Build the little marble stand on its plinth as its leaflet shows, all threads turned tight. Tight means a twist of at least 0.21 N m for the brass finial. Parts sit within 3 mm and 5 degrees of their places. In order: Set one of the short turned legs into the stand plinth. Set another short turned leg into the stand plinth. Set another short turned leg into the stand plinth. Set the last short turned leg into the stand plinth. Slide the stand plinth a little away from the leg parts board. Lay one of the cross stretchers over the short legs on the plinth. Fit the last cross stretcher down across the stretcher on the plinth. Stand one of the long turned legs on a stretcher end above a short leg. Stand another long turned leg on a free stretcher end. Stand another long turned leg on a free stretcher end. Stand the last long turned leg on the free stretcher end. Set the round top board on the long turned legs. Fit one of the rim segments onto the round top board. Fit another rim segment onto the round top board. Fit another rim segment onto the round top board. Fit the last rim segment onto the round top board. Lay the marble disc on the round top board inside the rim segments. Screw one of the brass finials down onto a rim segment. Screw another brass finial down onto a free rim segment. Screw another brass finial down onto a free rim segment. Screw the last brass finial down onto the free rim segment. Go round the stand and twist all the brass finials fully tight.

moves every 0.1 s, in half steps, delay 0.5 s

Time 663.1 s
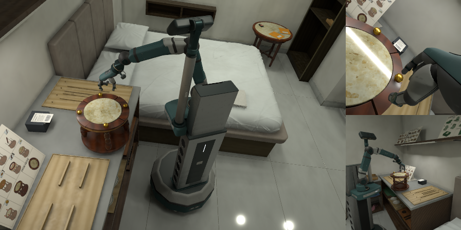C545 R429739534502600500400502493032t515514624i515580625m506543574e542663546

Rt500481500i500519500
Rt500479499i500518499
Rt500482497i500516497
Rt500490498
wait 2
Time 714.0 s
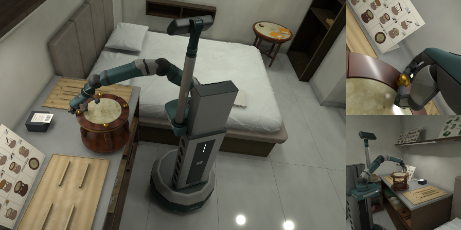C545 R395757496500600501404500472012t512527607i518564608m506545563e506690531

hold
R499498504
hold
R501498504t500509496i502490496
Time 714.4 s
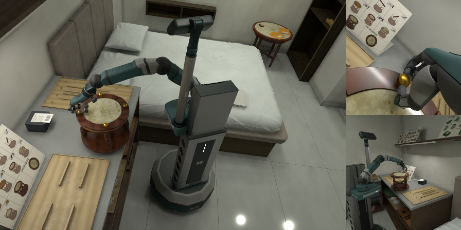C545 R395757495501599485400500494011t516528607i518564608m506545563e507688531

Rt499507496i501491496
Rt500504498i501495498
R500498502502496500500t499500500i500499500
R500498502506492501500t500497500i500502500
R500500502508490501500t499496500i500504500
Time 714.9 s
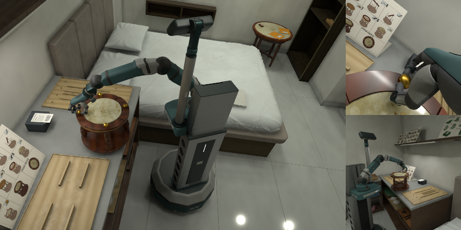C545 R395757495501599483400500497010t520528607i518563608m506545563e507688531

R500500500510488501500t498492500i499509499m500499503
R500500500512484500500t496492500i499510499m500499506
R500498498510486501500t497495499i499506499
Rt498500499i500501500m500500506
Rm500500506
